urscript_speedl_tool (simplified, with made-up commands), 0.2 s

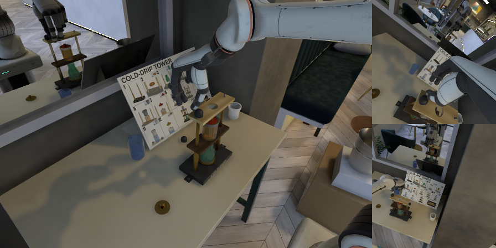R 15 402 592, 0 100 0, -76 0 65, 29, tips 24 45 175, 33 95 178, 8 95 178, -14 57 94, -30 56 84. Base. Camera 689, 1 64 77, 100 -2 0

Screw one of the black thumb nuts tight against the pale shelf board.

speedl(in_tool([-0.015, -0.081, -0.004, 0.00, 0.00, 0.00]), a=5)
rq_move(192)
set_thumb([-0.009, -0.013, 0.001])
set_index([0.000, 0.000, 0.000])
set_middle([0.000, 0.000, 0.000])
set_ring([0.000, 0.000, 0.000])
set_little([0.000, 0.000, 0.000])
set_base([0.000, 0.000, 0.00])
